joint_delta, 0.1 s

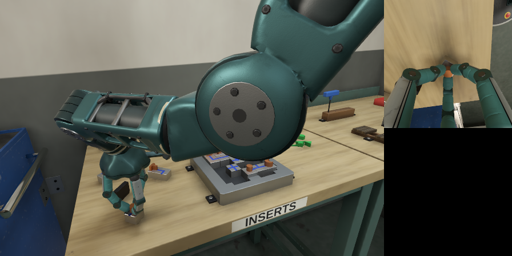R joints -46 22 66 -40 -84 -94, 430 260 41, 0 0 -100, -80 61 0, 10, tips 0 -13 152, 12 7 152, -12 7 152. Torso joints 842. Base. Camera 15 224 366, 90 -24 -36, -27 -96 -5

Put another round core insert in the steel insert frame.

R499497517501489492490t500512493i482489489m518489488 B500500500
